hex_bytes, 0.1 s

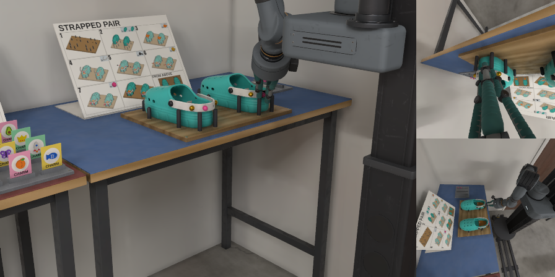R 165 373 1497, 0 74 68, -60 54 -59, 16. Base. Camera 449, 0 32 95, 100 0 0

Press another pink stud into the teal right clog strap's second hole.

800800800800800800ECC800800800
